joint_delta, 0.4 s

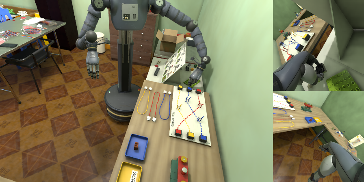R joints 11 30 -7 121 23 -90 21, 497 -269 260, 0 0 -100, 100 0 0, 96, tips 15 -12 123, 21 106 124, 4 106 125, -13 107 122, -28 104 102. L joints 37 64 -72 56 -48 48 85, 451 502 64, -4 6 -100, -57 82 7, 15, tips 15 -26 124, 15 -67 125, 7 -44 63, -10 -41 57, -22 -41 52. Torso joints 795. Base. Camera 1345 -195 845, -72 18 -67, 18 98 7

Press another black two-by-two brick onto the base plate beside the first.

R500500500499500500500500 L406549540467596544364485t501485496i502514496m500499499r499499499l500499499 B500500500
